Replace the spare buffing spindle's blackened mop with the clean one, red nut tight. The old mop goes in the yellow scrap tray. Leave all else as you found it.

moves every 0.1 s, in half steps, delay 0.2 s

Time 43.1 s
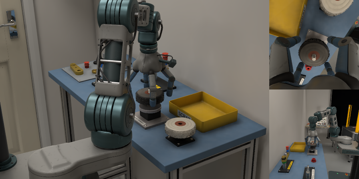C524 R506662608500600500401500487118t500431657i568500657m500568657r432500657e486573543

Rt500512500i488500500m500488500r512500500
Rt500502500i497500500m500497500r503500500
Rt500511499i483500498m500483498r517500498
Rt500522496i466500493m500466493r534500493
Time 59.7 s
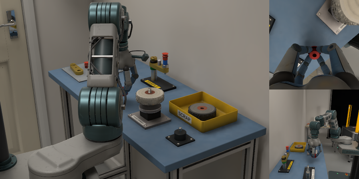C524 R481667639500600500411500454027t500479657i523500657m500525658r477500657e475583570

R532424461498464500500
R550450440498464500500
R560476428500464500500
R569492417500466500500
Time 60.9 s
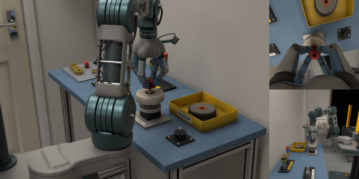C524 R507650608500600500453500412027t500479657i523500657m500525658r477500657e486573540

hold
R500500502
hold
R500500500
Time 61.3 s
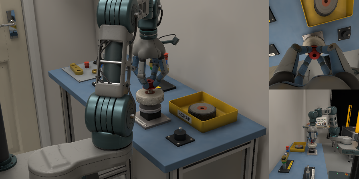C524 R507650608500600500453500412027t500479657i523500657m500525658r477500657e486573540

R502504502
R502508502
R502512502
R500514500
R500514500
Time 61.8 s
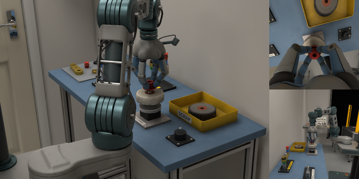C524 R507651608500600500453500412027t500479657i523500657m500525658r477500657e486573541

R498510498500504500500
R498504498500514500500
R498504498500530500500
R498504498500550500500
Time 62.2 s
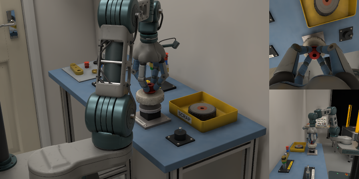C524 R507653609500600500452500412027t500479657i523500657m500525658r477500657e486573541

R496504497500572500500
R496504497500594500500
R496504499498606500500
R496504499498610500500
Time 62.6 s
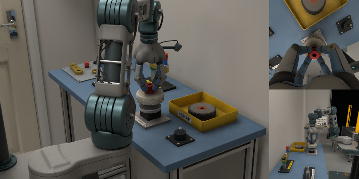C524 R507653608500600501425500434027t500478657i523500657m500525658r477500657e485573541

R496504499500610500500
R496504499500608500500i468500480m500465478
R496504501500608502500
R498504502500610502500e499500504
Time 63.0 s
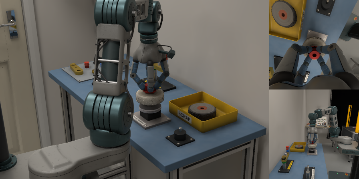C524 R507653608500600501400500507027t500478657i523500657m500525658r477500657e484572541

R498504502500610500500
R497504504500610500500
R497504504500610502500
R497504504500608502500
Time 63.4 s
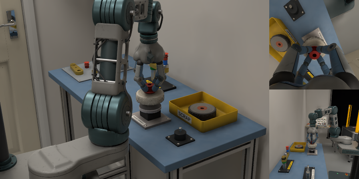C524 R507653608500600500435500576027t500479657i523500657m500525658r477500657e482571542

R499504504500608500500
R499504504500610500500
R499504504502610500500
R499504504502610500500i467500480m500464477r532500480
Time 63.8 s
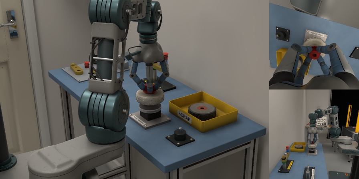C524 R506653608501600500509500600027t500478657i523500657m500525658r477500657e480571543

R501504504502610500500
R502504502500610500500
R502504502500610500500
R502504502502610500500
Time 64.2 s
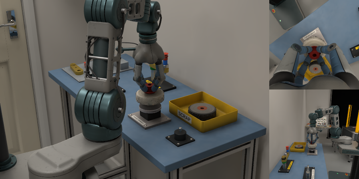C524 R506653608500600500578500562027t500478657i523500657m500525658r477500657e477570544

R502504500502610500500
R502504500500610500500
R502504500500610500500
R502504500500610498500
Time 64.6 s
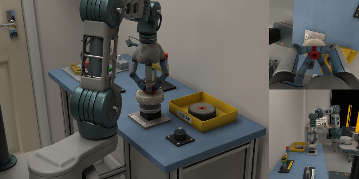C524 R506653608500600500599500487027t500478657i523500657m500525658r477500657e475570546

R502504498500610498500
R500504498500610500500
R500504498500610500500
R500504498500610500500
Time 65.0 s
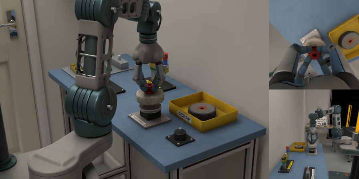C524 R506653608500600500560500420027t500478657i523500657m500525658r477500657e471570548

R500504498500600500500
R498504498500580500500
R498504498498552500500
R498504498498524500500
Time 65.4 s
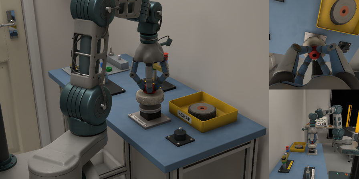C524 R507654609500600501486500401027t500478657i523500657m500525658r477500657e468570550

hold
hold
R498504498500498500500t500518491i474499486m500472484r525499486
R498504498500494500500t500506497i491500496m500490496r509500496
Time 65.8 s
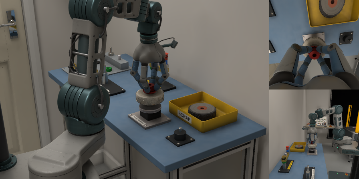C524 R507654609500600500464500407027t500478657i523500657m500525658r477500657e467570551

R498504498498490500500t500499500i501500500m500501500r499500500
R498504498498484500500t500497500i503500500m500503500r497500500
R498504498500464500500t500495500i505500500m500505500r495500500
R498502498500440500500t500490500i509500500m500508500r491500500
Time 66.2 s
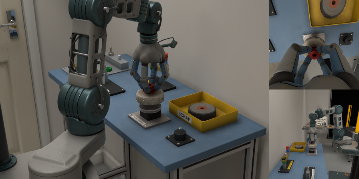C524 R507654608500600500467500405029t500477658i524500657m500526658r476500657e467570551

R500500498500416500500t500490500i509500500m500508500r494500500
R500500500500398500500t500495500i503500500m500503500
R500498500500390500500t500500499m500499500
R500498500500388500500t500502500
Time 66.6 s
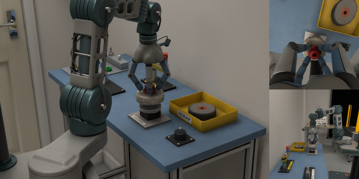C524 R506654608500600500508500400047t500468658i533500657m500533658r468500657e468570549

R500498500500388500500e525500488
R502500500500388502500
R502500498500388502500
R500500500500390500500
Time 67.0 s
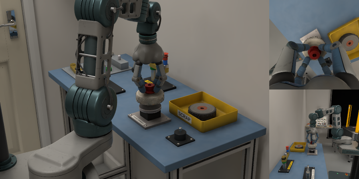C524 R506654608501600500579500438046t500468658i532500657m500532658r468500657e472570547

R500498500500390500500
R500498500500388500500
R500500500500388500500
R500500500500390500500
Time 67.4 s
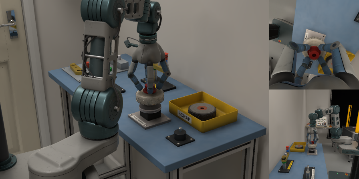C524 R506654608500600500599500516045t500468658i532500657m500532658r468500657e476570545

R500500500500390500500
R500500500500388500500
R500498500500388500500
R500498500500388500500
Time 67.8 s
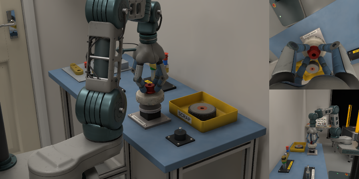C524 R506654608500600500556500583045t500468658i532500657m500532658r468500657e479571544

R500500500500390500500
R500500500500390500500
R500500498500388500500
R500498498500388500500
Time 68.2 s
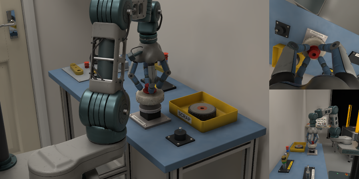C524 R506653608500600500476500597045t500468658i532500657m500532658r468500657e481571543

R500498500500390500500
R500500500500392500500
R500500500500410500500
R500498500500432500500
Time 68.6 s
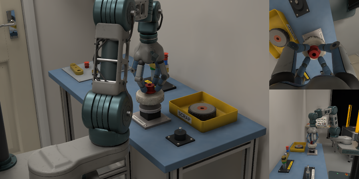C524 R507653608500600500413500549045t500468658i532500657m500532658r468500657e484572542

R500500500500462498500
hold
R500500500500500500500
hold
